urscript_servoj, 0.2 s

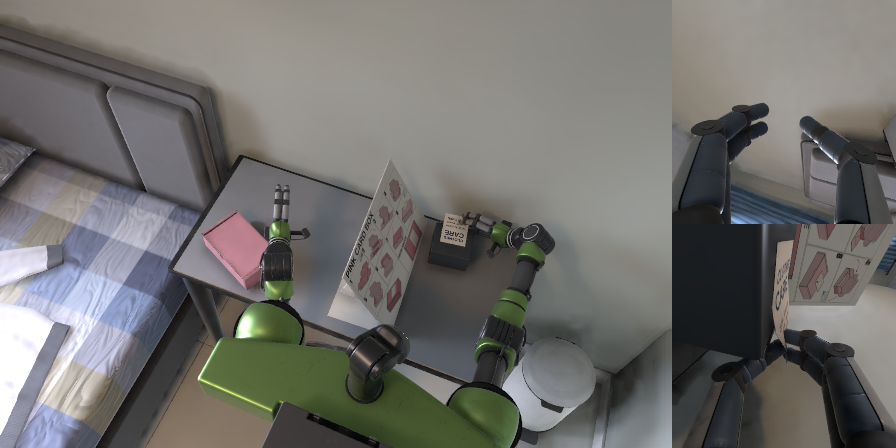R joints 4 52 43 43 -80 -96, 794 -64 98, 15 98 -12, -26 16 95, 0, tips 0 -6 143, 12 6 146, -12 6 145. L joints 26 -1 139 0 -69 -7, 560 438 266, 89 33 32, 25 23 -94, 34, tips 0 26 145, 12 -25 147, -12 -25 146. Torso joints 417. Base. Camera -308 -77 1633, 51 20 -84, 39 -92 1
servoj([0.0778, 0.9023, 0.7455, 0.7496, -1.3946, -1.6807]) # right
rq_move(255) # right
set_thumb([0.000, -0.006, 0.143]) # right
set_index([0.012, 0.006, 0.146]) # right
set_middle([-0.012, 0.006, 0.145]) # right
servoj([0.4466, -0.0137, 2.4217, -0.0040, -1.2022, -0.1296]) # left
rq_move(186) # left
set_thumb([0.000, 0.026, 0.145]) # left
set_index([0.012, -0.025, 0.147]) # left
set_middle([-0.012, -0.025, 0.146]) # left
set_torso([0.417])
set_base([0.000, 0.000, 0.0000])

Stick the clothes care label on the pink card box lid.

servoj([0.0796, 0.9022, 0.7642, 0.7483, -1.4083, -1.6690]) # right
set_thumb([0.000, 0.016, 0.131]) # right
set_index([0.012, -0.012, 0.137]) # right
set_middle([-0.012, -0.013, 0.135]) # right
set_middle([-0.012, -0.026, 0.146]) # left
set_base([0.000, 0.000, -0.0003])
